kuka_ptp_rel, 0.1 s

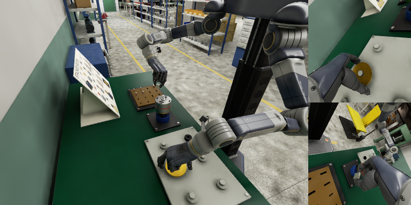R joints 43 73 -83 86 107 -78 -88, 459 -96 148, 20 12 -97, -53 85 0, 9, tips 15 30 124, 16 63 125, 7 45 64, -10 43 57, -22 41 52. L joints 65 48 -75 76 62 -58 -28, 548 310 21, -1 0 -100, -88 48 1, 92, tips 15 6 125, 24 -100 126, 6 -100 125, -10 -40 66, -21 -39 60. Torso joints 605. Base. Camera 745 612 564, -28 -77 -58, -94 35 -1

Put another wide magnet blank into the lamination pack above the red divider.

R: PTP_REL {A1 -4.62, A2 0.57, A3 0.66, A4 -2.56, A5 0.52, A6 -0.68, A7 -0.81}
R: GRIP(0.0)
R: SET_thumb({thumb_x 1.5, thumb_y 0.4, thumb_z -0.1})
R: SET_index({index_x 0.1, index_y -1.1, index_z -0.2})
R: SET_middle({middle_x 0.0, middle_y -0.1, middle_z -1.0})
L: PTP_REL {A1 -0.02, A2 -0.14, A3 -0.06, A4 -0.20, A5 -0.02, A6 0.19, A7 -0.18}
SET_torso({t1 1.7})
